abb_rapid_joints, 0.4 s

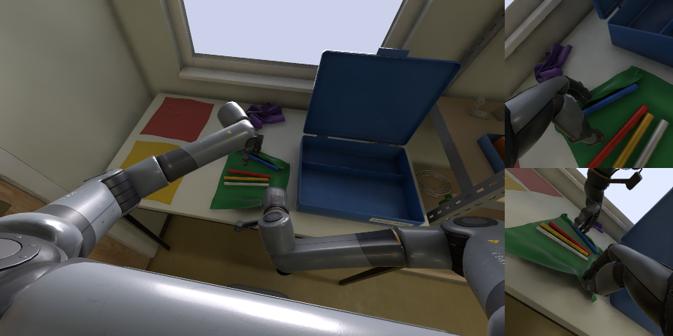R joints 43 36 -100 114 -10 -82 110, 412 8 834, 17 1 -99, 98 3 17, 0, tips 15 42 123, 24 49 124, 6 50 126, -13 47 121. L joints 36 31 -49 83 40 -66 33, 599 101 835, -29 0 -96, -92 27 28, 70, tips 17 -3 124, 28 -90 125, 6 -90 125, -16 -90 121. Torso joints 733. Base. Head 10 56. Camera 120 12 1476, 55 10 -83, 17 -99 0
T_ROB_R: MoveAbsJ [43.3,36.4,-99.6,113.5,-10.2,-82.4,110.3], vmax, fine, tool0;
T_ROB_R: g_MoveTo 0.0;
T_ROB_R: Set_thumb [15.0,41.8,123.4];
T_ROB_R: Set_index [23.6,49.0,124.4];
T_ROB_R: Set_middle [5.6,50.0,125.7];
T_ROB_R: Set_ring [-12.6,47.2,120.5];
T_ROB_L: MoveAbsJ [35.9,30.6,-48.8,83.2,39.6,-66.2,33.4], vmax, fine, tool0;
T_ROB_L: g_MoveTo 70.2;
T_ROB_L: Set_thumb [16.6,-3.5,123.7];
T_ROB_L: Set_index [27.5,-89.9,124.6];
T_ROB_L: Set_middle [5.6,-90.3,124.9];
T_ROB_L: Set_ring [-16.5,-90.1,121.3];
Set_torso [732.9];
Set_base [0.0,0.0,0.0];
Set_head [9.9,56.0];

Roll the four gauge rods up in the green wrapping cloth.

T_ROB_R: Set_thumb [20.1,67.8,111.4];
T_ROB_R: Set_index [22.7,32.3,116.9];
T_ROB_R: Set_middle [5.6,40.1,120.9];
T_ROB_R: Set_ring [-12.1,47.2,120.5];
T_ROB_L: MoveAbsJ [35.9,30.3,-49.1,82.2,39.5,-65.5,33.2], vmax, fine, tool0;
T_ROB_L: g_MoveTo 70.0;
T_ROB_L: Set_thumb [16.8,-3.4,123.6];
T_ROB_L: Set_index [27.1,-90.2,124.5];
T_ROB_L: Set_middle [5.6,-90.5,124.9];
T_ROB_L: Set_ring [-16.2,-89.7,121.3];
